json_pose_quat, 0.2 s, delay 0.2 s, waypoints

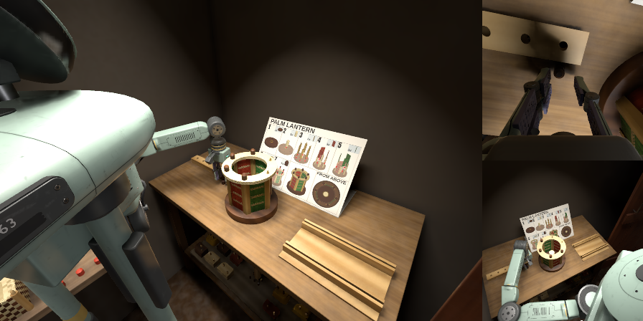R 711 -90 49, 0 0 -100, -36 -93 0, 36. Base. Camera -72 -377 631, 83 21 -52, 20 -98 -7
{"arm": {"position": [0.711, -0.090, 0.049], "rotation": [0.001, -0.983, 0.182, 0.000], "gripper": 0.036}, "base": [0.000, 0.000, 0.000]}

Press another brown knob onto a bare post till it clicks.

{"arm": {"position": [0.721, -0.088, 0.021], "rotation": [0.001, -0.983, 0.184, -0.003]}}
